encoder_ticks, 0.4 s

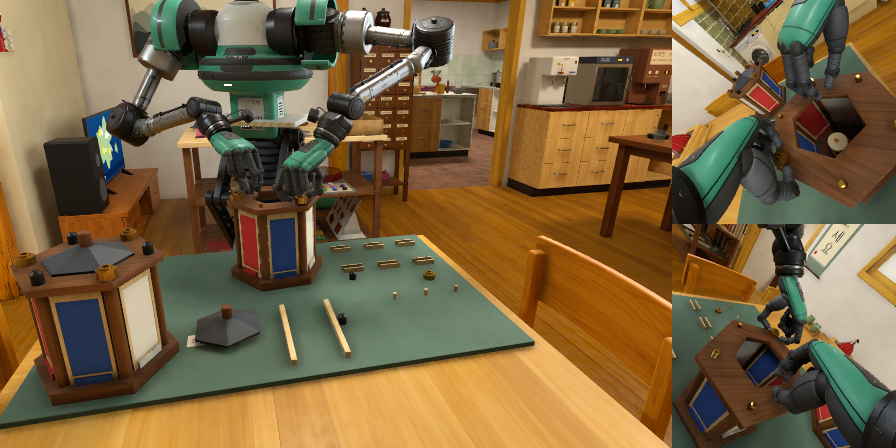R joints 30 22 -64 113 23 -54 18, 363 127 212, 14 22 -97, 55 79 26, 14, tips 15 33 124, 24 62 125, 6 62 125, -10 40 66, -21 39 60. L joints 66 81 -93 117 78 -30 -9, 396 253 196, 1 0 -100, -72 70 -1, 19, tips 18 -23 106, 17 -70 108, 6 -44 69, -10 -40 60, -21 -39 55. Torso joints 371. Base. Camera 1255 513 468, -92 -20 -34, -21 98 0
2390,2294,1325,3332,2305,1433,2249,14,15,33,124,24,62,125,6,62,125,-10,40,66,-21,39,60,2802,2975,992,3384,2939,1702,1949,19,18,-23,106,17,-70,108,6,-44,69,-10,-40,60,-21,-39,55,371,0,0,2048

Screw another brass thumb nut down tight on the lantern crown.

2386,2294,1322,3319,2299,1445,2246,23,13,24,125,24,62,126,6,62,125,-10,41,66,-21,39,60,2738,2968,1027,3485,2449,1566,2668,19,17,-23,106,17,-71,108,6,-44,74,-10,-41,63,-21,-39,57,371,0,0,2048
